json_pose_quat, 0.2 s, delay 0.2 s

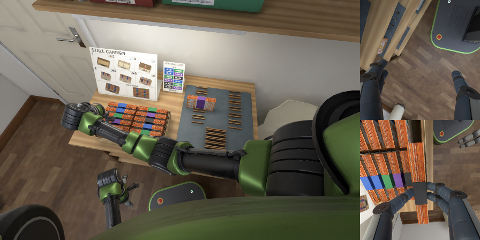R 513 249 204, 3 7 -100, -91 41 0, 20, tips 0 -18 146, 12 19 146, -12 19 146. L 224 237 -14, 17 2 -99, -98 -10 -17, 126, tips 0 75 145, 12 -74 147, -12 -74 147. Base. Head -15 62. Camera 94 -15 904, 45 -12 -88, -26 -97 0
{"right": {"position": [0.513, 0.249, 0.204], "rotation": [0.031, -0.542, 0.840, 0.022], "gripper": 0.020, "thumb": [0.000, -0.018, 0.146], "index": [0.012, 0.019, 0.146], "middle": [-0.012, 0.019, 0.146]}, "left": {"position": [0.224, 0.237, -0.014], "rotation": [0.064, -0.739, 0.668, -0.058], "gripper": 0.126, "thumb": [0.000, 0.075, 0.145], "index": [0.012, -0.074, 0.147], "middle": [-0.012, -0.074, 0.147]}, "base": [0.000, 0.000, 0.000], "head": [-0.263, 1.085]}

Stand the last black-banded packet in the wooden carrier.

{"right": {"position": [0.511, 0.245, 0.180], "rotation": [0.033, -0.541, 0.840, 0.025], "gripper": 0.005, "thumb": [0.000, -0.009, 0.143], "index": [0.012, 0.011, 0.144], "middle": [-0.012, 0.010, 0.143]}}
